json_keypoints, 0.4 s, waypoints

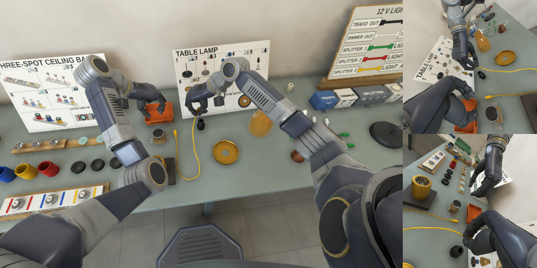R 558 -58 149, 1 1 -100, 35 94 1, 1, tips 18 38 124, 23 50 124, 6 59 126, -10 41 57, -21 40 52. L 554 100 181, 0 1 -100, -41 91 1, 28, tips 15 -25 124, 24 -68 125, 6 -68 125, -10 -40 66, -21 -39 59. Base. Camera 104 -11 689, 54 -8 -84, -14 -99 0
{"right": {"points": [557.3, -59.0, 268.6, 554.4, -68.2, 148.5, 561.7, -48.6, 148.7], "thumb": [17.6, 38.4, 123.9], "index": [23.4, 49.9, 124.2], "middle": [5.6, 58.6, 126.2], "ring": [-9.6, 40.9, 57.2], "little": [-21.2, 40.1, 52.1]}, "left": {"points": [554.4, 99.1, 301.2, 544.1, 121.9, 181.4, 563.6, 78.2, 181.0], "thumb": [15.3, -25.3, 124.0], "index": [23.5, -68.3, 125.5], "middle": [6.5, -68.1, 125.3], "ring": [-9.5, -40.1, 66.1], "little": [-21.5, -39.1, 59.4]}, "base": [0.0, 0.0, 0.000]}

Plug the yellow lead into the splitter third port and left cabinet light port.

{"right": {"points": [556.2, -95.0, 307.7, 549.9, -102.8, 187.7, 562.7, -87.5, 187.7], "thumb": [17.1, 52.2, 118.7], "index": [22.1, 46.2, 122.9], "middle": [5.5, 49.3, 122.1], "ring": [-10.4, 42.6, 56.1], "little": [-21.4, 41.4, 51.0]}, "left": {"points": [565.2, 55.5, 218.8, 559.2, 85.6, 100.3, 569.0, 38.4, 97.6], "thumb": [15.4, -24.6, 124.3], "index": [23.6, -68.4, 125.5], "middle": [6.4, -68.3, 125.3], "ring": [-9.6, -40.3, 66.2], "little": [-21.0, -39.0, 60.1]}, "base": [-0.1, 0.0, 0.000]}
